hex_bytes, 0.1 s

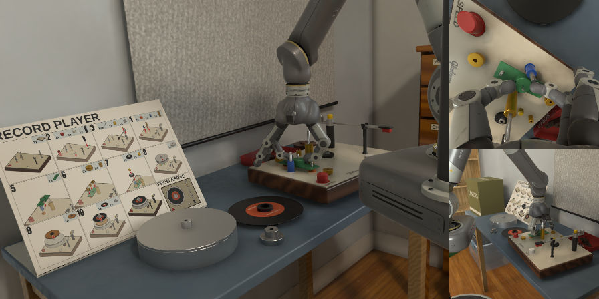R 168 319 1097, -4 100 1, -92 -4 39, 25, tips 0 -27 158, 30 103 173, 0 21 160, -30 99 175. Base. Camera 390, -2 24 97, 100 9 0

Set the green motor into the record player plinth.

80F7EB7FF800800800EEF8008008008007EE8058008008008007EA8097FD8007FD
